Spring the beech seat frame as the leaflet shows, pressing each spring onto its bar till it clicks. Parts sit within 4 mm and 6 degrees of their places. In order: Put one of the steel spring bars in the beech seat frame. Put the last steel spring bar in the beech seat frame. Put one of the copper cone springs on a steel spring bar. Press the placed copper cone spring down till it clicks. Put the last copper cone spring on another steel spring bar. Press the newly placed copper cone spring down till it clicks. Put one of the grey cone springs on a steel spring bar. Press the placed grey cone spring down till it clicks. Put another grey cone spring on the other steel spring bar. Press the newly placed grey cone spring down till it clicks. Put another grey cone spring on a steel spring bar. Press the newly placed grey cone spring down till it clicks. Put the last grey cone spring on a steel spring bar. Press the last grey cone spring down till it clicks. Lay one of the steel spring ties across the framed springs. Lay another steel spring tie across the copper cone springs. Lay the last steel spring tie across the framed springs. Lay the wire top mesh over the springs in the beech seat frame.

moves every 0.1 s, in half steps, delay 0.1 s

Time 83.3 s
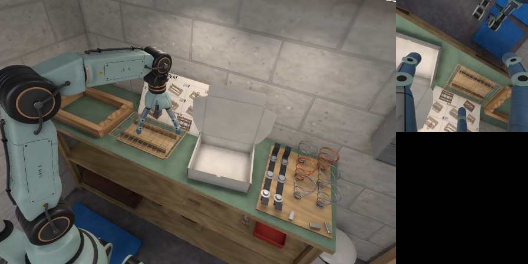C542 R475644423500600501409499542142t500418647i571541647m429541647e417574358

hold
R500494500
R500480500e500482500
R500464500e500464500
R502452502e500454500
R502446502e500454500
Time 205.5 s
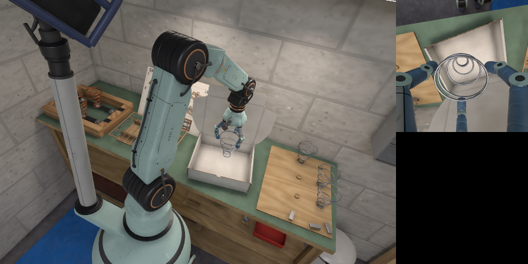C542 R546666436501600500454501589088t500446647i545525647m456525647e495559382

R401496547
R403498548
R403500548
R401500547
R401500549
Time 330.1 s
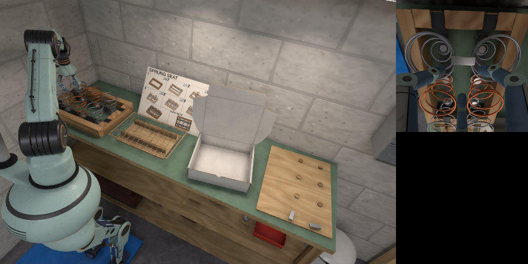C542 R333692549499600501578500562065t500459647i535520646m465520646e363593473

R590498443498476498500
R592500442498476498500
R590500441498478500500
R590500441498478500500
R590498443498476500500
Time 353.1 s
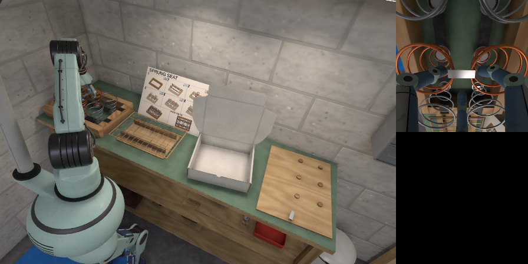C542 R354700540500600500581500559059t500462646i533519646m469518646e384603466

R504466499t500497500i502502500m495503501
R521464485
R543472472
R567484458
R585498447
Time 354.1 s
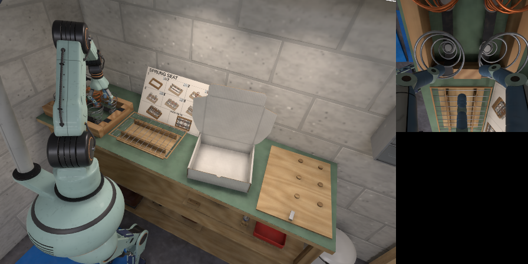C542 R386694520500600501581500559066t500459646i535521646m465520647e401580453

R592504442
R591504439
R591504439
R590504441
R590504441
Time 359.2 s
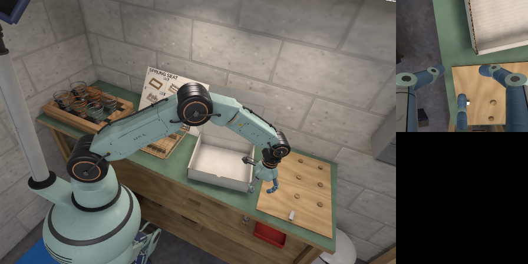C542 R586702398500600500584500555066t500459646i535521646m465520647e510599392

B499463499
B499463499
B500464500
B500465500
B499468500
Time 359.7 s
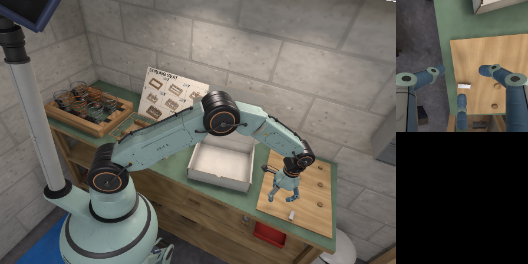C542 R602703390500600500584500555066t500459646i535521646m465520647e524599385

B499471500
B499474500
B500478499
B500482499
B500486500
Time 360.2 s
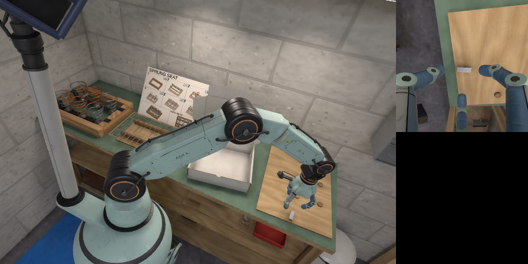C542 R616703383500600500584500554066t500459646i535521646m465520647e540599377

B500491500
hold
hold
hold
hold
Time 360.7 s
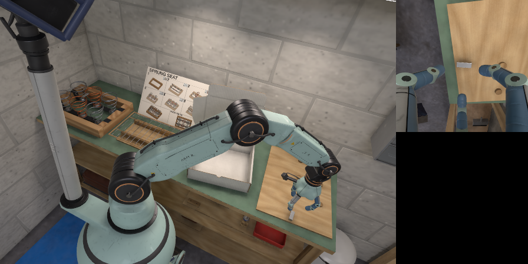C542 R618702382500600500584500554066t500459646i535521646m465520647e542599376

hold
R509516497
R517534497
R528556492
R532566491
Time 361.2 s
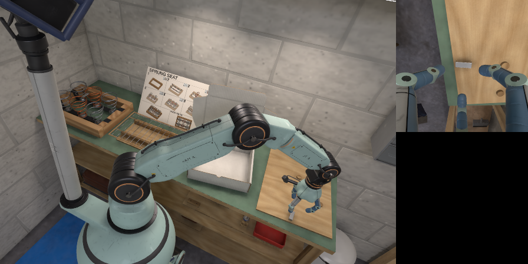C542 R620708381499600500584500555066t500459646i535521646m465520647e544603376

R523558494
R510542498500498498500
R502520498
R500506500
hold
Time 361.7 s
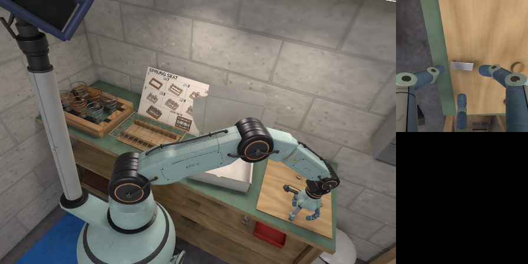C542 R625719380500600500583500555066t500459646i535521646m465520647e549614375

hold
R500504498500504500500
R500512498500508500500
R500522498500510500500
R500528500500510500500
R500528500
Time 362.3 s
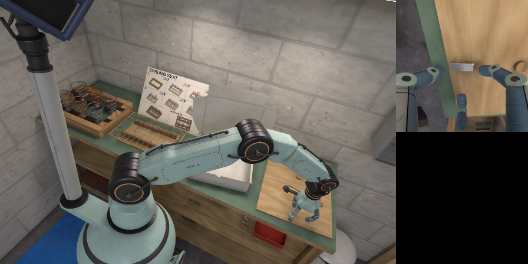C542 R625722380500600500586500550066t500459646i535521646m465520647e550617375

R500522500
R500514500
hold
hold
Rt500505500i496497500m505497500
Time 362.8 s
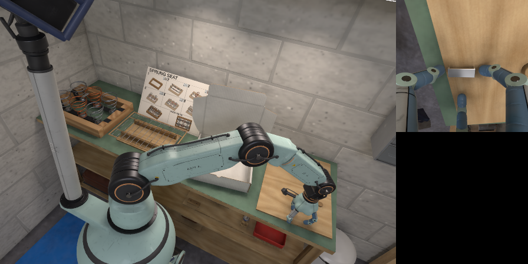C542 R625726380500600500587500549066t500459646i535521646m465520646e551619375

Rt500512500i490494500m510494500
hold
Rt500503499i496497499m505498499
Rt500505498i493495498m507496498
Rt500507497i490493496m509495496
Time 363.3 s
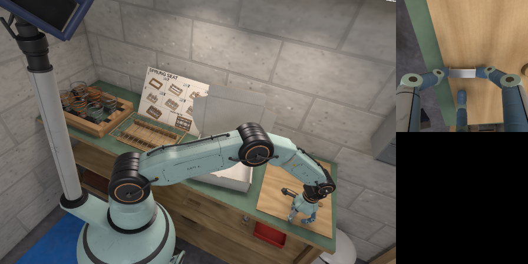C542 R625726380500600500587500549049t500467646i528517646m474515646e551619375

Rt500508498m508495497
Rt500509498i491492497m506496498
R500496500
R496484501i493490498
R487468508
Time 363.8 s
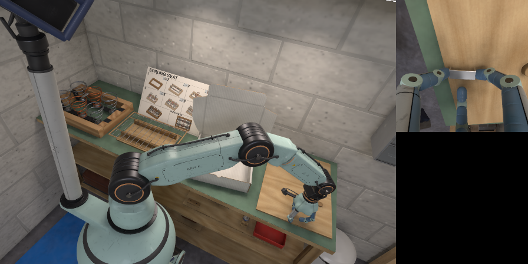C542 R625726380500600500587500549039t500469646i525518646m483510643e551619375

R464460523
R441456537
R428452545500498500500i493489496
R422448548
R419450550
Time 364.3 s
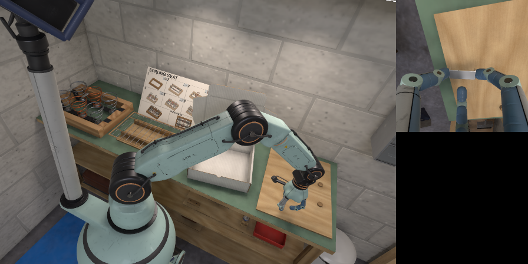C542 R611714388501600500587499550039t500469646i525518646m483509643e543602380

R419448550500498502500i494488497
R419450550
R419454552500498502500
R417456554
R417460552502498502500
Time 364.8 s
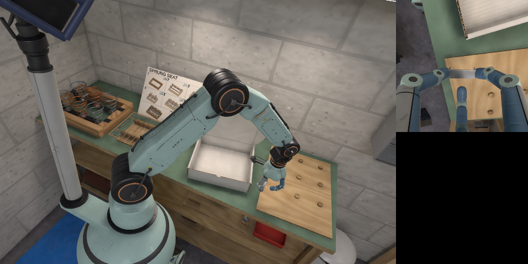C542 R589701402501600500586499551039t500469646i526517646m483509643e526583387

R415464553
R412468555500498502500
R412472555
R412478557
R410482557500498502500
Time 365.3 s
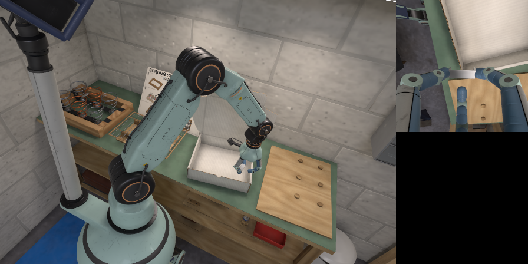C542 R564692416501600500585499552039t500469646i526517646m483509643e508571391

R410486555
R408492556502498502500
R410496557i493488496
R412498559502498502500
R412500557
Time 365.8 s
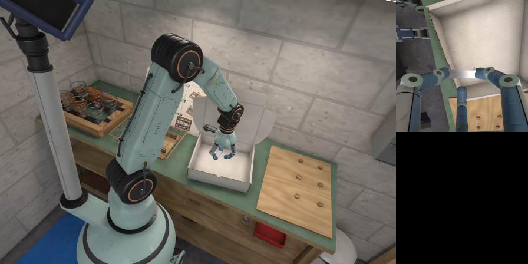C542 R539690431501600500585500553039t500469646i527516646m483509643e493565394

R410500557500498500500
R410500559
R410500557502498502500
R410500557502498502500
R410500557
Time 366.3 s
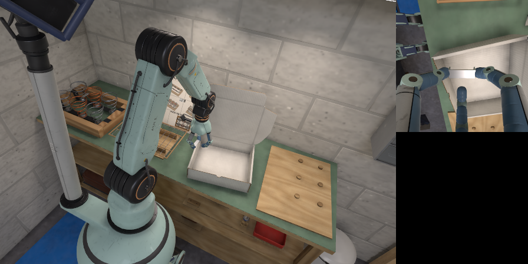C542 R514690446501600500584499555039t500468646i527516646m483509643e484563397

R410500559
R410500559502498502500
R410500559
R410502559500498502500
R409502561
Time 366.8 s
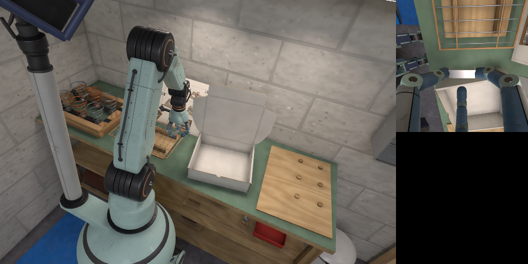C542 R489690461501600500583499556039t500468646i527516646m483509643e476564402

R410500559502498502500
R410500559
R410502557502498500500
R410500559
R412500557
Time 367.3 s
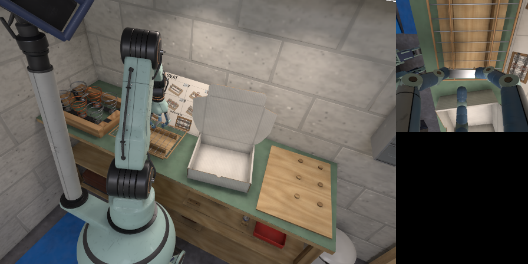C542 R464690477501600500582499557039t500468646i527516646m483509643e468568412

R421502550500498502500
R440502537
R462500524
R482498511
hold
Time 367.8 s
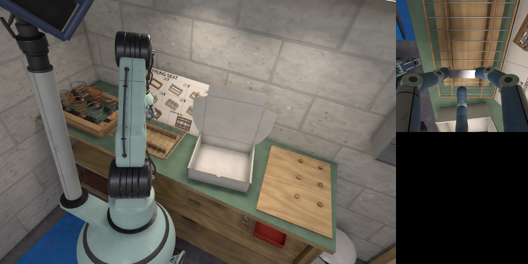C542 R447690487501600499582500558039t500468646i527516646m483509643e460574420

R500500500
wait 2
B500503500
B500507500
B500512500
B500517500
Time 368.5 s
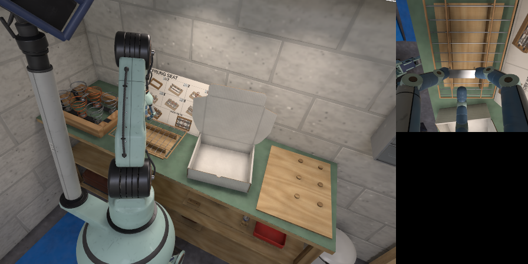C542 R447690488500600500581500558039t500468646i527516646m483509643e459574420

B501521501
B501524501
B500528501
B500531500
B501533500
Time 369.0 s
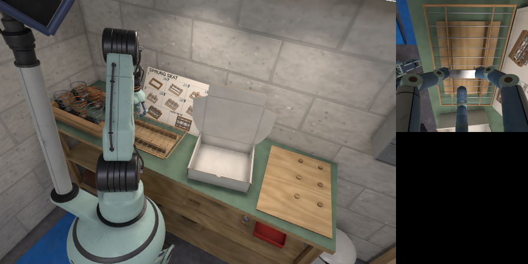C542 R435690493500600500581500558039t500468646i527516646m483509643e448574426

B501535501
B501536501
B501537501
B500537501
B500536501
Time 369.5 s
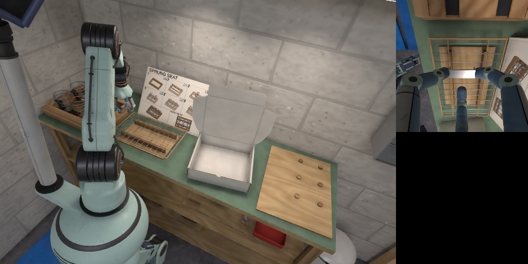C542 R416690502500600500581500558039t500468646i527516646m483509643e427574436

B501535500
B501533500
B500530501
B500527501
B501524500
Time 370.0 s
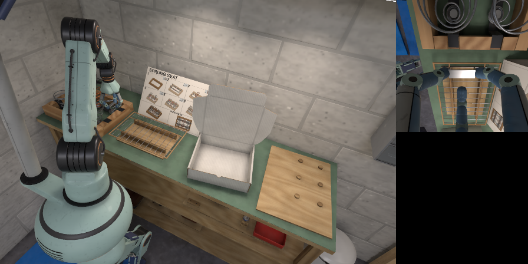C542 R400690509500600500581500559039t500468646i527516646m483509643e413574442

B501520500
B500515500
B500511500
B500507500
hold
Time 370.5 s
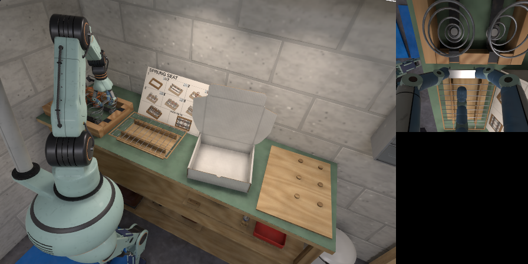C542 R391690513500600500581500559039t500468646i527516646m483509643e404574446

hold
hold
hold
hold
R489500517
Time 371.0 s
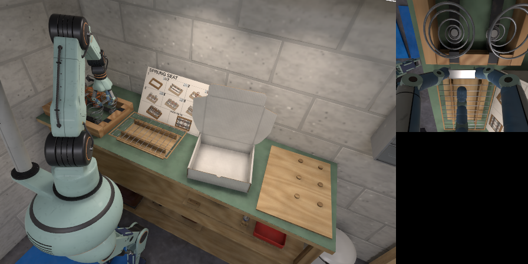C542 R391690513500600500581500559039t500468646i527516646m483509643e404574446

R478500535
R465500553500502500500
R458504564
R468514550
R483520528
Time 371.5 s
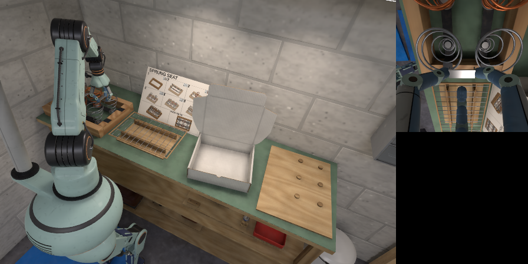C542 R384690524500600499582500558039t500468646i527516646m483509643e400580453

R494514509
hold
R500500500502500500500
hold
hold
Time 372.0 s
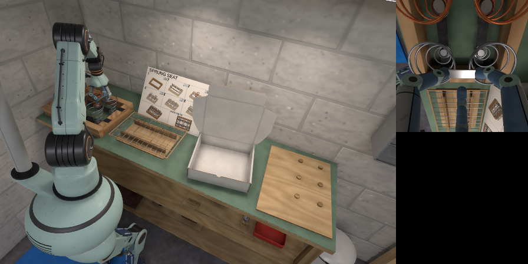C542 R381693528500600500582500558039t500468646i527516646m483509643e399583456

R498508502500504500500
R494516501500506500500
R496520501
R498520500
R500518500
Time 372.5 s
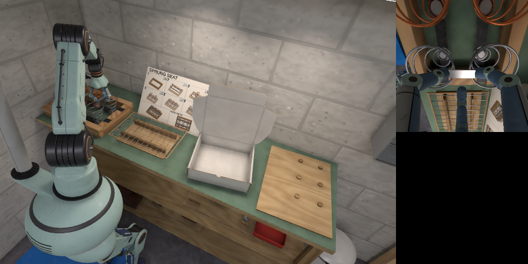C542 R380696528500600500583500556039t500468646i527516646m483509643e398585458

R500516500
R500510500
R500504500
hold
hold
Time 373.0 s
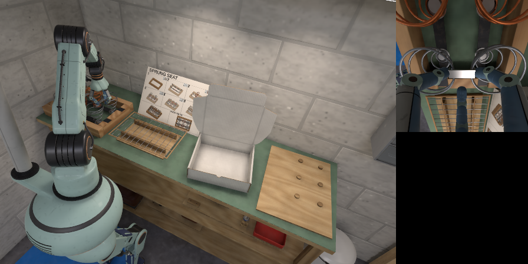C542 R380699528500600500583500556039t500468646i527516646m483509643e398586459

R506496499
R510494500500498500500
R508502499
R506510499
R504516499
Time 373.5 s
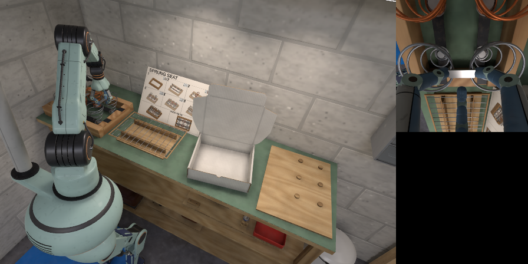C542 R382699528500600500582500557040t500468646i528516646m483509643e399586459

R502516500
hold
R500510498
hold
hold
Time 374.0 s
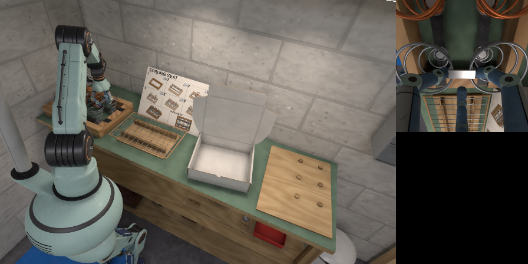C542 R382700528500600501583500557039t500468646i527515646m483509643e399586459

R498500500
R498494500500498500500
R496500501
R498508500
R498508500
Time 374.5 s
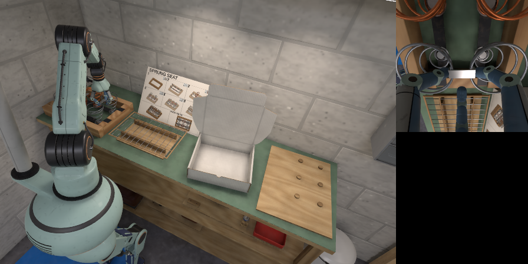C542 R382700528500600501582500557039t500468646i528516646m483509643e399586459

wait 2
Rt500506499i494493498
Rt500502499i498497499
Rt500499500i501500500m499501500
Rt500497500i503501500m497502500
Rt500495500i504502500m495503500
Rt500494500i505502500m489506502
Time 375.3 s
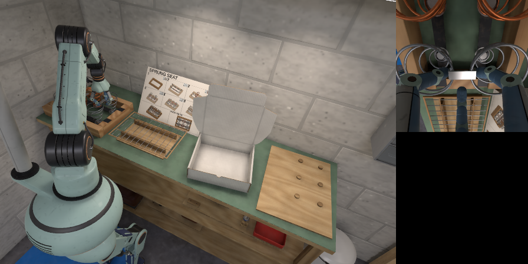C542 R382701527499600501582500557042t500467646i529517646m482510643e398587459

Rt500496500m489507503
Rt500499500i501500500m490506503
R500498500
R500482500
R502468500500498500500t500494501i505503501m492504501
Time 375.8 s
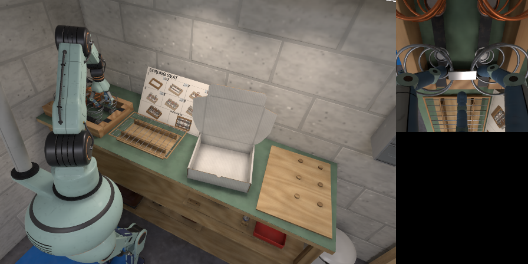C542 R382700527500600500582500557058t500462646i533519646m469518646e399586459

R511466496500490500500t500484501i514508501m485509501
R520476489500482500500i513508500
R529486482500474500500
R538496480498468500500
R540500478498464500500
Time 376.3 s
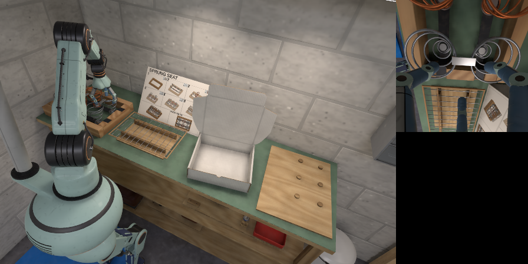C542 R386694525499600501574500567088t500447647i545526647m455526647e401582455

R540500478500464500500
R540498478500464500500
R540500478498464500500
R540500478498464500500
R540500478500464500500
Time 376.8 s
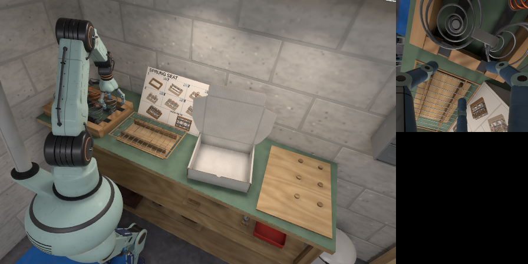C542 R398694519499600500544500590091t500447647i546527646m454527647e407577450

R540500478500464500500
R540500478500464500500
R540500478498464500500
R540500478498464498500
R540500478500464498500
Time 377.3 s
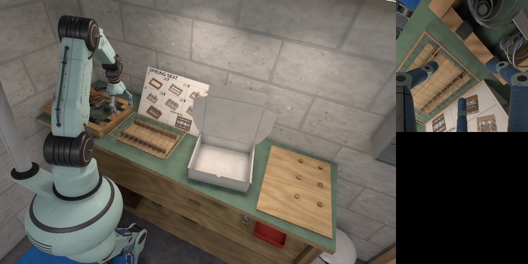C542 R408694514499600500514500599091t500447647i546527646m454527647e411575447

R538500478500464500500
R540500478500464500500
R540500480500466500500
R540500478498464500500
R540500478498464500500
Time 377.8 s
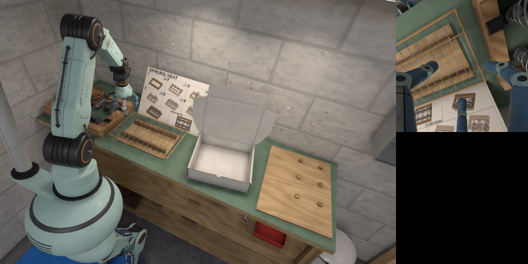C542 R419694508499600501480499598091t500447647i546527646m454527647e416572444

R540500478500464500500
R540500478500464498500
R540500478500464498500
R540500478500464500500
R540500478498464500500
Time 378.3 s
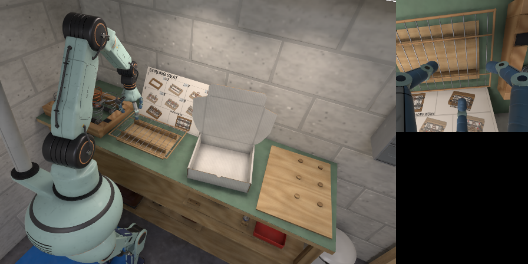C542 R431694501499600501445499584091t500447647i546527646m454527647e421570440

R540502478498464500500
R540506478500464500500
R540510478500464500500
R540520478500464498500
R538532478500464498500
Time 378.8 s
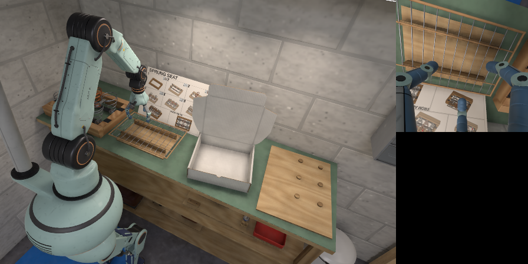C542 R441695496499600500422499563091t500447647i546527646m454527647e424570438

R533552481500470500500
R527568486500478500500
R513562492500488500500
R505544497
R500520500500498498500
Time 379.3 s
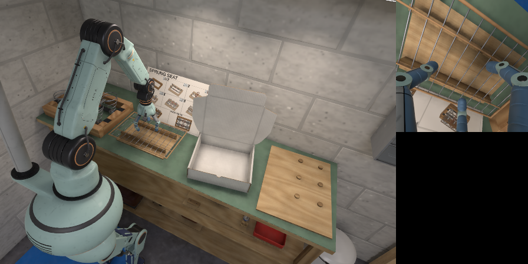C542 R449709492499600500409499542091t500447647i546527646m454527647e430576444

hold
hold
hold
R502516502
R504530503
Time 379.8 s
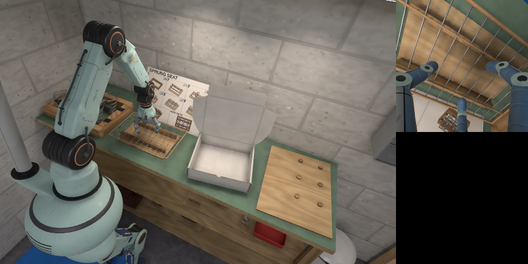C542 R449712492500600500409500541091t500447647i546527646m454527647e431578447

R504536503498502500500
R502532502
R500528500
R500522500502500500500
R500514500
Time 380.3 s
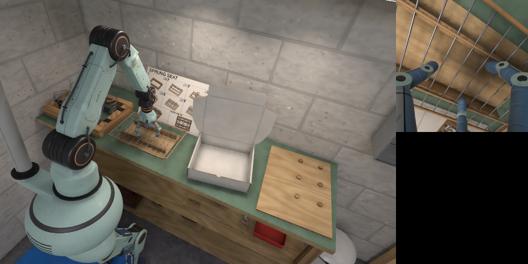C542 R450720492500600499409500542090t500447647i546527646m455527647e433584451

hold
Rm498500500
Ri502500501
R500502500m497500500
Ri503500501
R500504500t500504500i497497500m503497500
hold
Rt500504500i496497500m504497500
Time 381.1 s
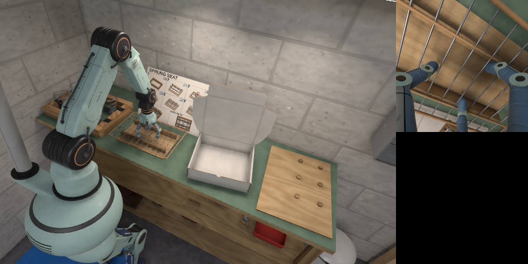C542 R449722492500600500409500542086t500448647i543526647m456526647e434584452

Rt500500499i500499500m501500500
Rt500503499i496497499m504498499
Rt500504499i495497499m505497499
Rt500506500i494496499m506496499
Rt500506500i494496500m505496500
R502496500t500506500m505496500
R502484500
R500468500
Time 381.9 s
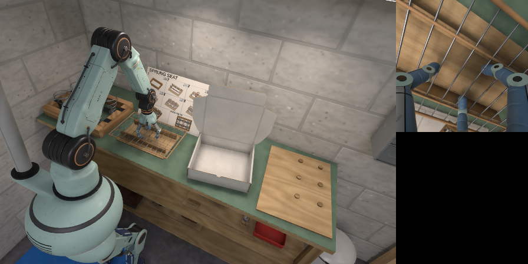C542 R450722492500600500409500542077t500450647i538523647m462523646e434584452

R500448500
R500430500
R498412502
R493402505
R473408514
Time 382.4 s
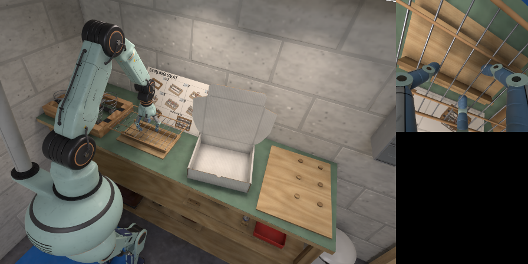C542 R449704492500600500409500542076t500450647i537523647m463523647e428572440

R451424527
R429452537
R414478545
R407492550
R409498549
